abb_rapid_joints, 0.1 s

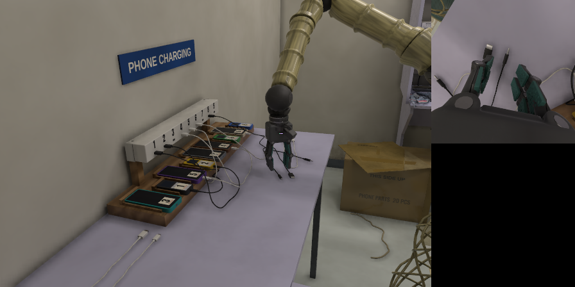R joints 133 42 26 121 -75 -49 -37, 617 -267 851, -1 1 -100, 100 5 -1, 48. Torso joints 595. Base. Camera 901 799 1356, -6 -93 -36, -100 8 -5
MoveAbsJ [132.7,41.9,26.5,121.4,-74.6,-49.2,-37.2], vmax, fine, tool0;
g_MoveTo 48.1;
Set_torso [594.9];
Set_base [0.0,0.0,0.0];

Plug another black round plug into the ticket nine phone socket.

MoveAbsJ [132.5,41.9,26.4,121.4,-74.8,-49.0,-37.1], vmax, fine, tool0;
